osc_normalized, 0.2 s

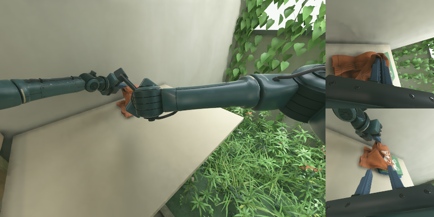R 515 163 182, 82 43 -39, 56 -46 69, 38. L 727 323 125, 88 -25 -42, 13 -71 69, 2. Base. Head 8 33. Camera 118 12 396, 83 12 -54, 14 -99 0

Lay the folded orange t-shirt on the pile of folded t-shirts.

[0.000, 0.000, 0.000, 0.000, 0.000, 0.000, 0.30, -0.007, 0.010, -0.007, -0.026, 0.009, 0.012, 0.95, 0.000, 0.000, 0.000, 0.000, 0.000]
